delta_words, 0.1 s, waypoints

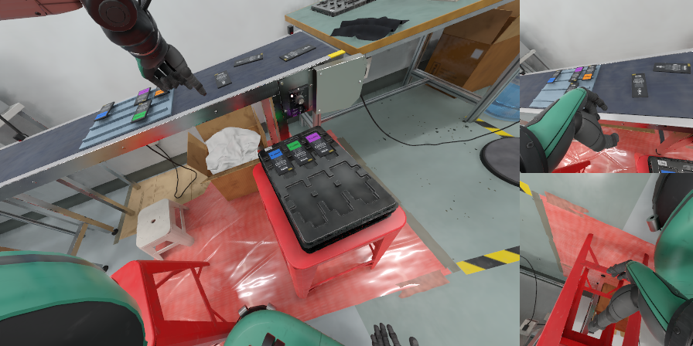R 194 650 -68, 4 -10 99, -11 99 10, 96, tips 15 -12 123, 21 106 124, 4 106 125, -13 107 122, -28 104 102. L -204 166 415, 22 95 22, 70 1 -72, 34, tips 15 -13 124, 14 -80 126, 6 -43 74, -10 -40 66, -22 -39 59. Base. Head 28 26. Camera 980, -19 78 60, 97 24 0

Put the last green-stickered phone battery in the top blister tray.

R tipaway 0t500500500i500500500r500500500 L left 28 down 1 away 3 ccw 9 close 1t499500500i500500500m500500499r500500500l501500499 B500500500
